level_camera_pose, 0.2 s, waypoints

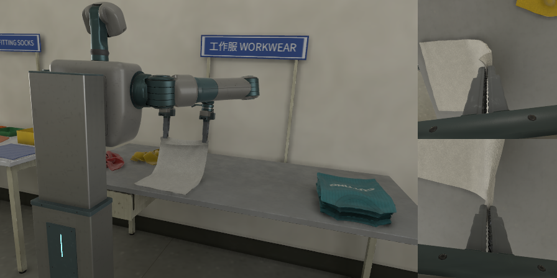R -6 357 1554, -3 99 -11, 28 12 95, 4. L -235 357 1622, -3 99 -11, 28 11 95, 4. Base. Camera 1375, 1 22 98, 100 -5 0
R499589638497599489528512595004 L441589656497599489528511595004 B500500500

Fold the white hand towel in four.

R500595643497600491528509596003 L443595660497600492528509596002
